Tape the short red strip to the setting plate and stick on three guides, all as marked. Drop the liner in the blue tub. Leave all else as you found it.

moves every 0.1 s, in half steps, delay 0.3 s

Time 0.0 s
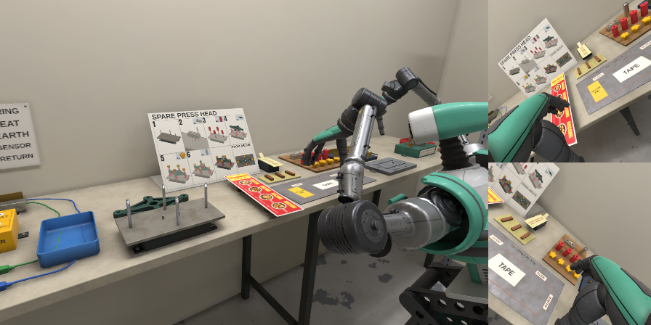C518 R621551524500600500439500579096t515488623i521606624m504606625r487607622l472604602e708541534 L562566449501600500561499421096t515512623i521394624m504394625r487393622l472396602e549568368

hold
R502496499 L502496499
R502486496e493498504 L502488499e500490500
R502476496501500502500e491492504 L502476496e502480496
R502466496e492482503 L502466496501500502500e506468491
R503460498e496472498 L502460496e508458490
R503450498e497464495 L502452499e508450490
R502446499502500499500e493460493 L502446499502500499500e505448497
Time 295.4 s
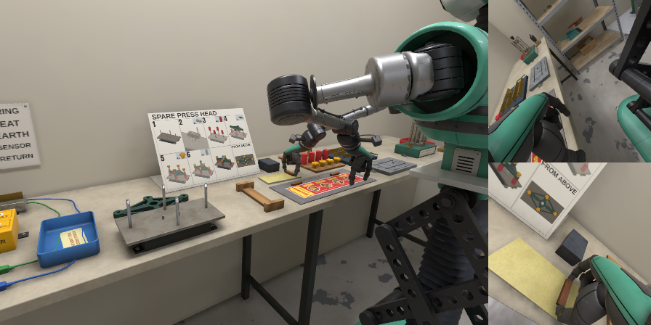C518 R552599535500600500445500584029t516518624i515580626m506544565r490542558l478541553e646521520 L603588484500600500418500443043t515493625i515414625m507456574r490460566l478461560e524515416

R501476498r500501499 L479466485
R500454500e504472514 L459460474
R500438500 L443476462
R513426500 L438506458
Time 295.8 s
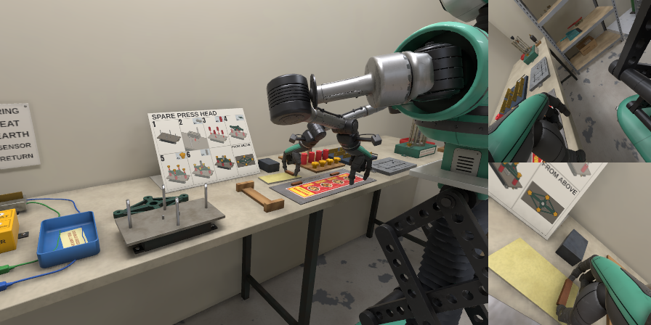C518 R552599535500600499445500583028t515518624i515578625m506545563r490543556l478542551e646521520 L602587483500600500418500443043t515493625i515414625m507456574r490460566l478461560e524515416

R538424501 L449532465
R570430504 L467538477
R597444506e588458548 L486524491
R615460506e604464544
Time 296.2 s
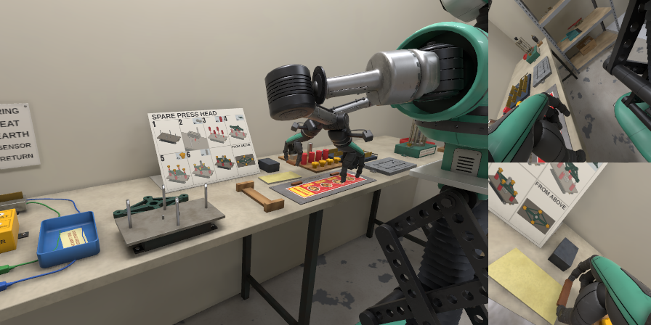C518 R554584535500600500445500583028t515518624i515578625m506545563r490543556l478542551e651512526 L590585475501600501418501443043t515493625i515414625m507456574r490460566l478461560e522510400

R628476503e617472536
R636492503e626484525
R639504503e630490513
R638518504e628498501
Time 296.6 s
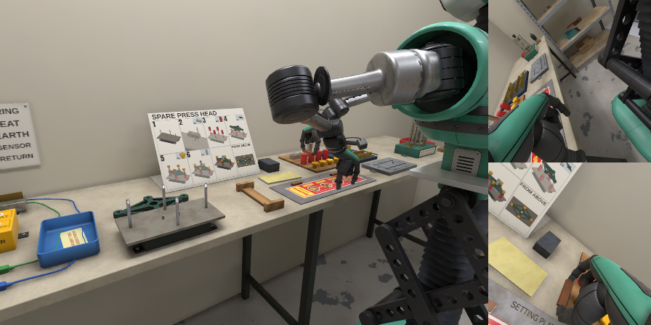C518 R573576536499600501445499583028t515518624i515578625m506545563r490543556l478542551e665507533 L588588474501600500418501443043t515493625i515414625m507456574r490460566l478461560e522511398

R635530504e627504489
R626546502t501512499e616510480
R614560502e601518473
R591574501e573518475
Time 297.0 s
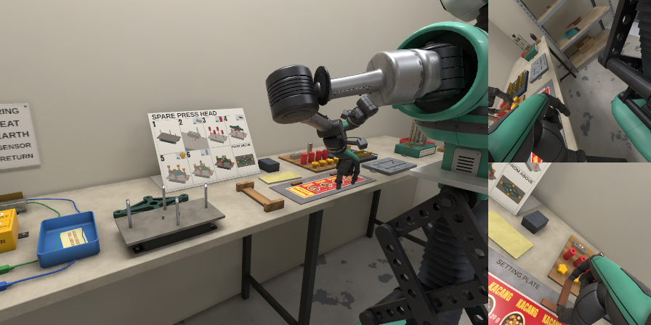C518 R600577537499600501445499583028t515518624i515578625m506545563r490543556l478542551e691504536 L588588474500600500418501443043t515493625i515414625m507456574r490460566l478461560e522511398

R567586502
R541572501
R520540501
hold
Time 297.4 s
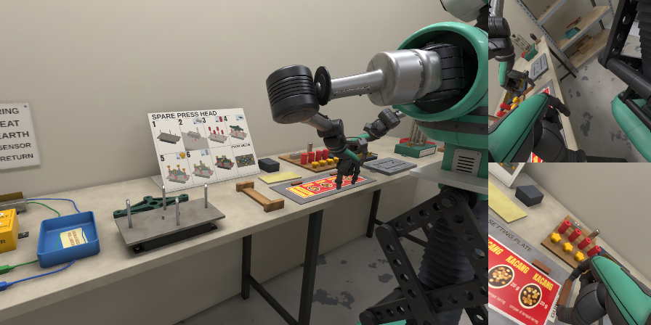C518 R622592537499600500445500583028t515518624i515578625m506545563r490543556l478542551e713508531 L588588474500600500418500443043t515493625i515414625m507456574r490460566l478461560e522511398

hold
hold
hold
R500508497
R501516496
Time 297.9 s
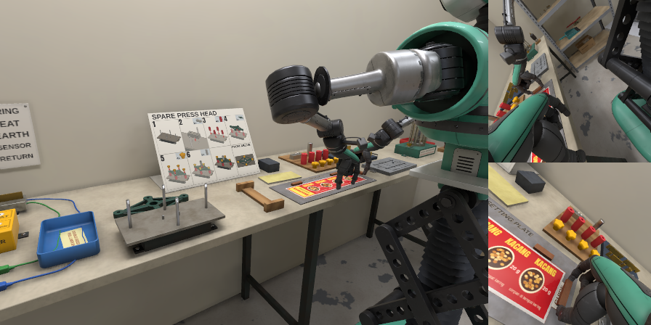C518 R624597538500600500445500583028t515518624i515578625m506545563r490543556l478542551e714510530 L588588474500600500418500443043t515493625i515414625m507456574r490460566l478461560e522511398

R503520497
R500514500
R500508500
hold
hold
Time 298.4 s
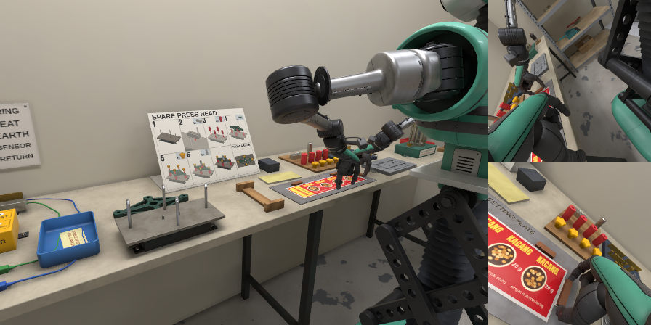C518 R625600537500600500445500584028t515518624i515578625m506545563r490543556l478542551e714512530 L588588474500600500418500443043t515493625i515414625m507456574r490460566l478461560e522511398

Rt501506499i501494499
Rt500499500i500499500
Ri500501500
Rt500498500i500501500
Rt500498500i500502500
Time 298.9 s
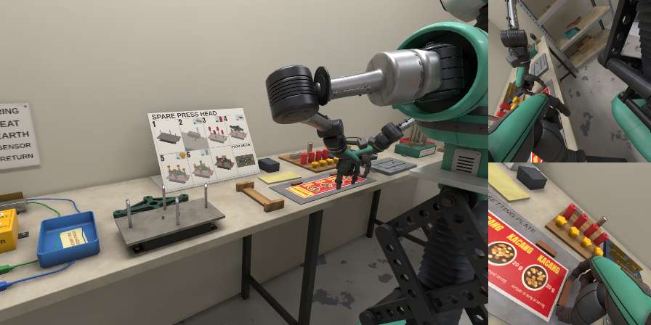C518 R625600537500600500445500584029t515517624i515579625m506545563r490543556l478542551e714512530 L588588474500600500418500443043t515493625i515414625m507456574r490460566l478461560e522511398

Rt500497500i500503500
Rt500491500i500507500m500499504r500498503l500498503
Rt500491500i500505500m500498507r500497504l500499503
Rt500491500m500499509r500498507l501498506
Ri500499500l501500504
